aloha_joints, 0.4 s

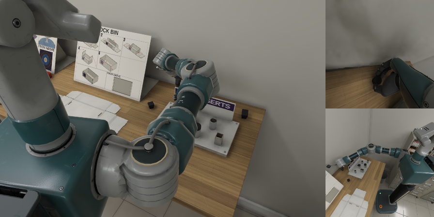R joints 87 15 -110 51 -117 78 -75, 724 -158 887, 0 1 -100, 50 -86 -1, 24, tips 15 25 125, 24 64 125, 6 64 126, -10 40 66, -21 40 59. Torso joints 705. Base. Camera -167 -248 1567, 73 17 -66, 19 -98 -4
[1.514, 0.256, -1.916, 0.882, -2.034, 1.366, -1.317, 0.25, 0.015, 0.025, 0.125, 0.024, 0.064, 0.125, 0.006, 0.064, 0.126, -0.010, 0.040, 0.066, -0.021, 0.040, 0.059, 0.705, 0.000, 0.000, 0.000]

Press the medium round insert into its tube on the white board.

[1.514, 0.256, -1.917, 0.882, -2.034, 1.366, -1.317, 0.06, 0.017, 0.049, 0.117, 0.022, 0.056, 0.122, 0.006, 0.052, 0.121, -0.010, 0.040, 0.063, -0.021, 0.040, 0.056, 0.705, 0.000, 0.000, 0.000]
